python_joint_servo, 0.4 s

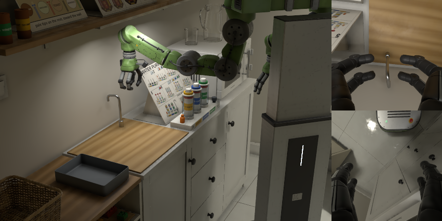R joints -13 -41 71 88 105 165 28, 366 -130 937, 0 0 -100, 0 100 0, 126, tips 18 -74 147, 18 74 147, -18 74 147, -18 -74 147. L joints 54 12 66 38 110 160 16, 373 596 1015, -1 -2 -100, -77 64 0, 44, tips 18 30 131, 18 -30 131, -18 -30 131, -18 30 131. Torso joints 743. Base. Camera -1680 1009 1749, 89 -25 -38, -27 -96 -1
right.servo_j([-0.230, -0.708, 1.242, 1.531, 1.830, 2.880, 0.488])
right.gripper.move(0.126)
right.move_thumb(0.018, -0.074, 0.147)
right.move_index(0.018, 0.074, 0.147)
right.move_middle(-0.018, 0.074, 0.147)
right.move_ring(-0.018, -0.074, 0.147)
left.servo_j([0.939, 0.213, 1.152, 0.661, 1.917, 2.789, 0.278])
left.gripper.move(0.044)
left.move_thumb(0.018, 0.030, 0.131)
left.move_index(0.018, -0.030, 0.131)
left.move_middle(-0.018, -0.030, 0.131)
left.move_ring(-0.018, 0.030, 0.131)
torso.move(0.743)
base.move(0.000, 0.000, 0.000)

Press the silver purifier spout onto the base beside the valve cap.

right.servo_j([-0.228, -0.713, 1.243, 1.535, 1.830, 2.879, 0.487])
left.servo_j([0.952, 0.645, 0.567, 0.773, 2.072, 2.612, 0.752])
left.move_thumb(0.018, 0.030, 0.130)
